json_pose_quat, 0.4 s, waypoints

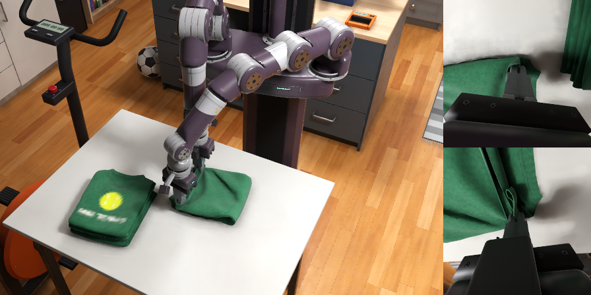R 329 -161 836, -1 0 -100, -10 -99 0, 4. L 480 -174 835, 3 -4 -100, -33 -94 3, 3. Base. Camera 1371 232 1984, -69 -21 -69, -28 96 -1
{"right": {"position": [0.329, -0.161, 0.836], "rotation": [0.001, 0.999, -0.051, -0.005], "gripper": 0.004}, "left": {"position": [0.480, -0.174, 0.835], "rotation": [0.017, 0.985, -0.169, 0.017], "gripper": 0.003}, "base": [0.000, 0.000, 0.000]}

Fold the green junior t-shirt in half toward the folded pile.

{"right": {"position": [0.329, -0.163, 0.836], "rotation": [0.001, 0.999, -0.047, -0.006], "gripper": 0.020}, "left": {"position": [0.479, -0.176, 0.834], "rotation": [0.017, 0.985, -0.173, 0.021], "gripper": 0.018}}
